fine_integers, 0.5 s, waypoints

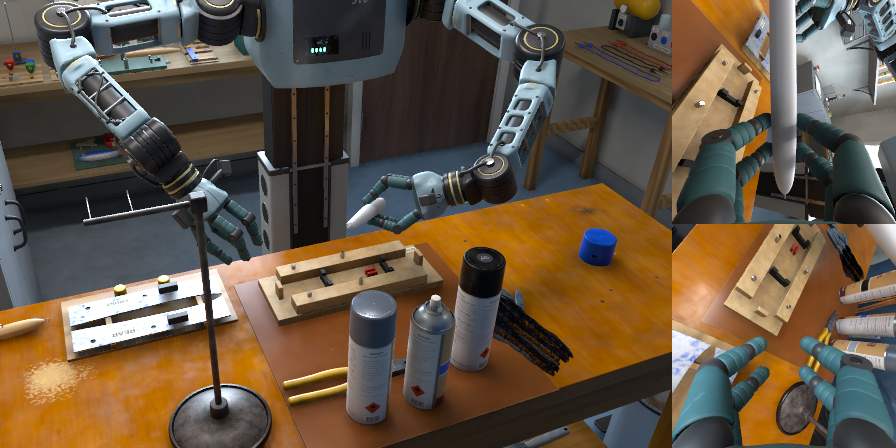R 438 -306 154, 29 51 -81, 73 42 54, 34, tips 19 -25 132, 19 25 132, -19 25 131, -19 -25 131. L 415 -49 163, -46 -80 -37, -52 -9 85, 20, tips 19 18 131, 19 -18 131, -19 -18 131, -19 19 131. Base. Camera 1375 -523 824, -77 32 -55, 37 93 2
43849,-30636,15366,13603,26287,9688,3369,1861,-2507,13153,1857,2482,13180,-1857,2465,13137,-1857,-2464,13119,41516,-4900,16319,17430,-8867,-687,1972,1858,1764,13056,1857,-1828,13101,-1857,-1798,13095,-1857,1890,13080,0,0,0

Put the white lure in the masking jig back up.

42848,-39792,10070,20263,23741,2489,3428,1861,-2551,13151,1857,2450,13174,-1857,2528,13136,-1857,-2464,13113,42112,-5302,12864,20219,-15125,-432,476,1857,817,12716,1857,-121,12435,-1857,-97,12430,-1857,331,12519,-6,-16,0
